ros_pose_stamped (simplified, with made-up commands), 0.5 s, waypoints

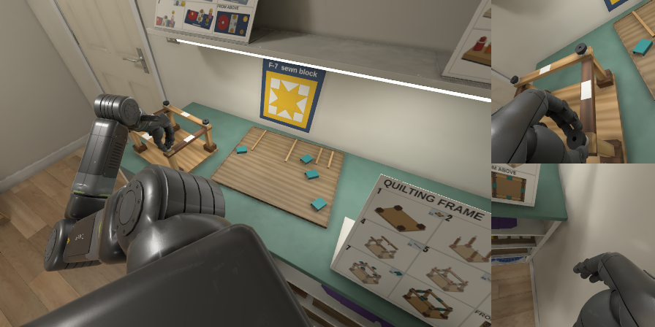R 276 -377 204, -25 5 -97, 95 -16 -26, 96, tips 15 -12 123, 21 106 124, 4 106 125, -13 107 122, -28 104 102. L 30 660 172, -1 0 -100, -63 -78 1, 20, tips 17 -30 124, 23 -65 125, 6 -66 125, -10 -40 63, -21 -39 57. Base. Head 62 46. Camera 26 71 619, 33 62 -72, 88 -47 0
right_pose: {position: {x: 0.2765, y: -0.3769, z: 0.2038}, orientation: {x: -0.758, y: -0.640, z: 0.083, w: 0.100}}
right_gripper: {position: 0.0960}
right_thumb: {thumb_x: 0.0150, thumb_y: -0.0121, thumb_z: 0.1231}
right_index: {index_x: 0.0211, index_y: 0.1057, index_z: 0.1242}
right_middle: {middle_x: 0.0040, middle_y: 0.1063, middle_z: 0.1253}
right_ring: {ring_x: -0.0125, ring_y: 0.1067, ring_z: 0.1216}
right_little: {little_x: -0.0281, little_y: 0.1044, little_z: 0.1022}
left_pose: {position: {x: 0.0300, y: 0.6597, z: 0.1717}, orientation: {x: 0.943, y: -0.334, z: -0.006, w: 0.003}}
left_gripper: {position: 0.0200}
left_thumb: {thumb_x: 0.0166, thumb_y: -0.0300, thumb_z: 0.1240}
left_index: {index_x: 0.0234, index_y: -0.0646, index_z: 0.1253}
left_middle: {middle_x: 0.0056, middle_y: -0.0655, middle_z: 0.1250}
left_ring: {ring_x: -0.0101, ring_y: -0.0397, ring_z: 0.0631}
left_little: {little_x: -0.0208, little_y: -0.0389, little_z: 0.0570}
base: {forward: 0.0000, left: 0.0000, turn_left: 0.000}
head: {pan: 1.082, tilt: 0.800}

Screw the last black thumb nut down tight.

right_pose: {position: {x: 0.2771, y: -0.3763, z: 0.2039}, orientation: {x: -0.758, y: -0.639, z: 0.083, w: 0.098}}
left_pose: {position: {x: 0.0292, y: 0.6624, z: 0.1717}, orientation: {x: 0.605, y: -0.796, z: -0.002, w: -0.001}}
left_gripper: {position: 0.0052}
left_thumb: {thumb_x: 0.0164, thumb_y: -0.0444, thumb_z: 0.1195}
left_index: {index_x: 0.0228, index_y: -0.0555, index_z: 0.1234}
left_middle: {middle_x: 0.0060, middle_y: -0.0570, middle_z: 0.1226}
left_ring: {ring_x: -0.0101, ring_y: -0.0408, ring_z: 0.0577}
left_little: {little_x: -0.0209, little_y: -0.0396, little_z: 0.0535}
base: {forward: -0.0003, left: 0.0005, turn_left: 0.000}
